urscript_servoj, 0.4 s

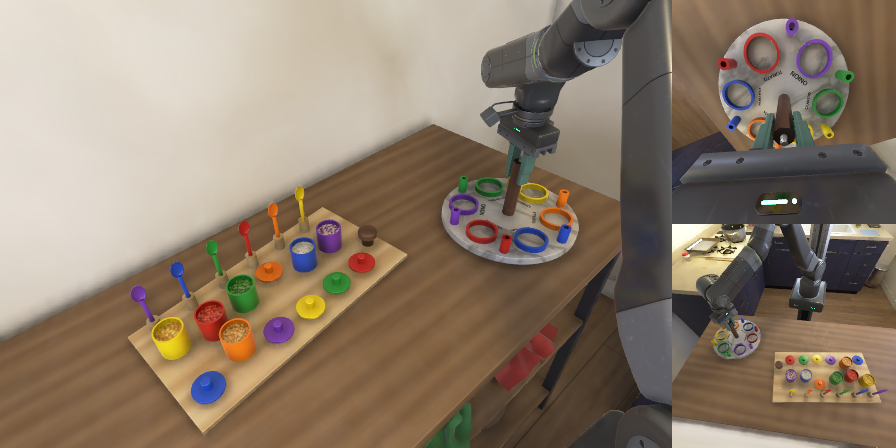R joints 30 50 65 0 64 72, 553 -358 122, 0 0 -100, 98 -20 0, 25. Torso joints 503. Base. Camera 99 313 631, 68 -36 -64, -52 -85 -7
servoj([0.5200, 0.8792, 1.1352, -0.0026, 1.1244, 1.2489])
rq_move(197)
set_torso([0.503])
set_base([0.000, 0.000, 0.0000])

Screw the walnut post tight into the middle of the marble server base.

servoj([0.5210, 0.8806, 1.1322, -0.0021, 1.1294, 2.0775])
rq_move(255)
set_base([0.000, 0.000, -0.0002])
